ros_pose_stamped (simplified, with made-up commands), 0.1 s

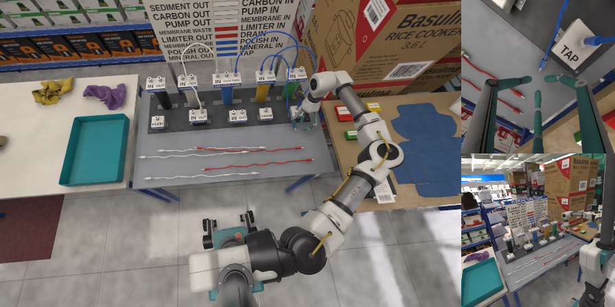R 597 -469 828, -13 0 -99, 5 -100 0, 32, tips 0 -22 200, 20 11 199, -20 11 200. Base. Camera 155 -19 1740, 35 -5 -93, -16 -99 -1
pose: {position: {x: 0.5975, y: -0.4686, z: 0.8279}, orientation: {x: 0.998, y: 0.027, z: -0.064, w: 0.001}}
gripper: {position: 0.0322}
thumb: {thumb_x: 0.0000, thumb_y: -0.0223, thumb_z: 0.1995}
index: {index_x: 0.0199, index_y: 0.0110, index_z: 0.1993}
middle: {middle_x: -0.0196, middle_y: 0.0110, middle_z: 0.1998}
base: {forward: 0.0000, left: 0.0000, turn_left: 0.000}

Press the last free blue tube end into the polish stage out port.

pose: {position: {x: 0.6072, y: -0.4656, z: 0.8166}, orientation: {x: 0.998, y: 0.053, z: -0.005, w: 0.025}}
gripper: {position: 0.0126}
thumb: {thumb_x: 0.0000, thumb_y: -0.0163, thumb_z: 0.1980}
index: {index_x: 0.0129, index_y: 0.0075, index_z: 0.1973}
middle: {middle_x: -0.0117, middle_y: 0.0070, middle_z: 0.1978}
